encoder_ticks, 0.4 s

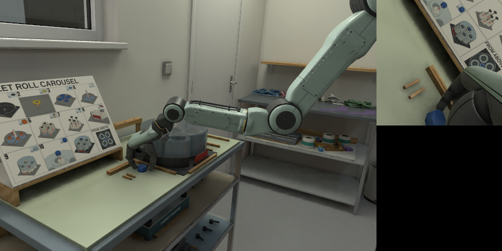R joints -26 25 71 -13 -59 2, 697 266 903, 8 -19 -98, 92 40 0, 24, tips 20 26 148, 20 86 150, 7 52 90, -13 49 80. Torso joints 773. Base. Camera 23 988 1342, 53 -80 -27, -82 -56 5
1749,2332,2855,1898,1374,2071,24,20,26,148,20,86,150,7,52,90,-13,49,80,773,0,0,2048

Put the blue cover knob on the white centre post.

1749,2331,2854,1898,1376,2071,17,20,31,148,20,81,150,7,52,90,-13,48,80,773,0,0,2048
